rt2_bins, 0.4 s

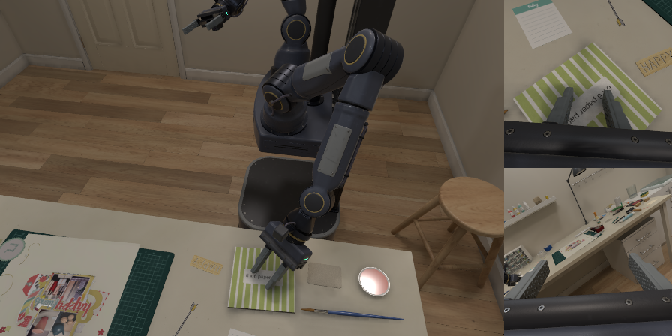R 395 -56 256, 39 92 -7, 85 -38 -36, 110. L 56 697 24, 44 50 -75, 75 -66 1, 40. Camera 31 1046 761, 10 -68 -73, -99 -16 0

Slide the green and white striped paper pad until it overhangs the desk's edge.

0 128 128 128 128 128 128 0 128 128 125 128 129 128 162
